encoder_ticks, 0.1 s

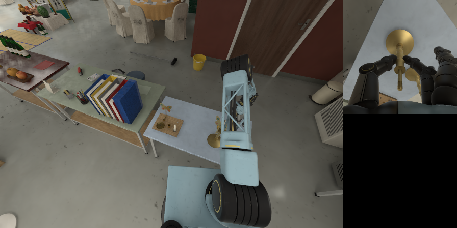R joints 2 70 -34 86 52 41 103, 730 -310 162, 0 -1 -100, -96 -30 0, 12, tips 0 -19 175, 30 94 176, 0 17 178, -30 95 176. Torso joints 730. Base. Camera 13 207 1133, 59 4 -81, 7 -100 0
2074,2843,1660,3026,2645,2514,3219,12,0,-19,175,30,94,176,0,17,178,-30,95,176,730,0,0,2048

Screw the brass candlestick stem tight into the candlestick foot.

2047,2859,1617,3029,2705,2538,3430,0,0,-8,170,30,95,176,0,-1,170,-30,95,176,731,0,0,2048
